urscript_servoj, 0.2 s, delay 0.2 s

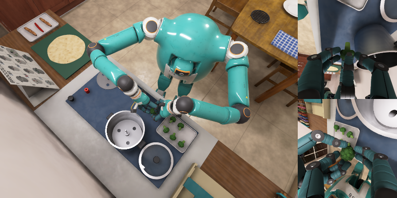R joints 75 64 -44 113 -76 70 -24, 445 -78 214, 5 60 -80, -4 -80 -60, 36, tips 0 -27 145, 12 24 146, -12 27 147. L joints 88 36 -50 98 92 -83 -105, 443 -64 215, -2 -48 -88, 100 -5 0, 34, tips 0 26 145, 12 -24 146, -12 -25 147. Torso joints 466. Base. Camera 731 -32 1028, -39 -10 -92, -33 94 4
servoj([1.3065, 1.1176, -0.7757, 1.9648, -1.3340, 1.2240, -0.4229]) # right
rq_move(183) # right
set_thumb([0.000, -0.027, 0.145]) # right
set_index([0.012, 0.024, 0.146]) # right
set_middle([-0.012, 0.027, 0.147]) # right
servoj([1.5401, 0.6310, -0.8652, 1.7113, 1.6060, -1.4439, -1.8325]) # left
rq_move(186) # left
set_thumb([0.000, 0.026, 0.145]) # left
set_index([0.012, -0.024, 0.146]) # left
set_middle([-0.012, -0.025, 0.147]) # left
set_torso([0.466])
set_base([0.000, 0.000, 0.0000])

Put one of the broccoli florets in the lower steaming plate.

rq_move(213) # right
set_thumb([0.000, -0.021, 0.144]) # right
set_index([0.012, 0.022, 0.145]) # right
set_middle([-0.012, 0.021, 0.146]) # right
servoj([1.5398, 0.6317, -0.8647, 1.7122, 1.6060, -1.4441, -1.8319]) # left
rq_move(157) # left
set_thumb([0.000, 0.034, 0.145]) # left
set_index([0.012, -0.034, 0.147]) # left
set_middle([-0.012, -0.035, 0.147]) # left
set_base([0.000, 0.000, 0.0001])
